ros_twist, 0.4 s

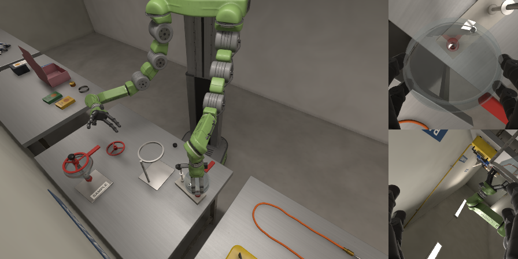R 617 -291 308, 58 82 0, -62 44 -65, 126, tips 19 -74 147, 18 74 147, -18 74 147, -18 -74 147. L 662 259 189, -1 -1 -100, -90 -43 1, 106, tips 20 61 147, 18 -60 147, -18 -60 147, -18 61 147. Base. Camera 1114 478 1073, -62 -30 -73, -40 92 -4

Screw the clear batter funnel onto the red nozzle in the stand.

right_twist: {linear: {x: -0.001, y: 0.000, z: 0.000}, angular: {x: 0.00, y: 0.00, z: 0.00}}
right_gripper: {position: 0.126}
right_thumb: {thumb_x: 0.000, thumb_y: 0.000, thumb_z: 0.000}
right_index: {index_x: 0.000, index_y: 0.000, index_z: 0.000}
right_middle: {middle_x: 0.000, middle_y: 0.000, middle_z: 0.000}
right_ring: {ring_x: 0.000, ring_y: 0.000, ring_z: 0.000}
left_twist: {linear: {x: -0.001, y: 0.000, z: -0.033}, angular: {x: 0.00, y: 0.00, z: 0.11}}
left_gripper: {position: 0.091}
left_thumb: {thumb_x: 0.000, thumb_y: 0.000, thumb_z: 0.000}
left_index: {index_x: 0.000, index_y: 0.000, index_z: 0.000}
left_middle: {middle_x: 0.000, middle_y: 0.000, middle_z: 0.000}
left_ring: {ring_x: 0.000, ring_y: 0.000, ring_z: 0.000}
cmd_vel: {linear: {x: 0.000, y: 0.000}, angular: {z: 0.000}}
